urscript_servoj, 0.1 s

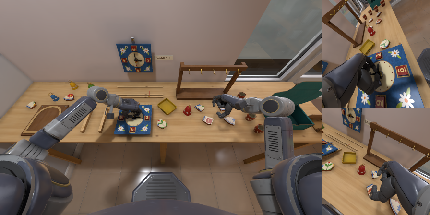R joints 86 35 -67 111 62 -82 0, 435 -270 991, 0 34 -94, 98 16 6, 19, tips 17 23 107, 17 71 108, 6 44 74, -10 40 66, -22 39 59. L joints 60 56 -89 93 81 -66 -42, 452 154 904, -4 1 -100, -35 94 2, 1, tips 18 -34 107, 18 -56 108, 7 -45 63, -11 -43 56, -22 -42 51. Torso joints 638. Base. Head 0 55. Camera 105 -1 1488, 57 0 -82, 0 -100 0
servoj([1.5015, 0.6191, -1.1713, 1.9414, 1.0739, -1.4307, -0.0022]) # right
rq_move(204) # right
set_thumb([0.017, 0.023, 0.107]) # right
set_index([0.017, 0.071, 0.108]) # right
set_middle([0.006, 0.044, 0.074]) # right
set_ring([-0.010, 0.040, 0.066]) # right
set_little([-0.022, 0.039, 0.059]) # right
servoj([1.0458, 0.9791, -1.5543, 1.6159, 1.4122, -1.1459, -0.7377]) # left
rq_move(251) # left
set_thumb([0.018, -0.034, 0.107]) # left
set_index([0.018, -0.056, 0.108]) # left
set_middle([0.007, -0.045, 0.063]) # left
set_ring([-0.011, -0.043, 0.056]) # left
set_little([-0.022, -0.042, 0.051]) # left
set_torso([0.638])
set_base([0.000, 0.000, 0.0000])
set_head([-0.0024, 0.9586])

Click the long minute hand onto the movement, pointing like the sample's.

servoj([1.5023, 0.6176, -1.1722, 1.9414, 1.0732, -1.4304, -0.0033]) # right
rq_move(202) # right
set_little([-0.021, 0.039, 0.059]) # right
rq_move(247) # left
set_thumb([0.018, -0.032, 0.107]) # left
set_index([0.018, -0.058, 0.108]) # left
set_ring([-0.010, -0.043, 0.055]) # left
set_little([-0.022, -0.043, 0.050]) # left
set_base([0.000, 0.000, 0.0001])
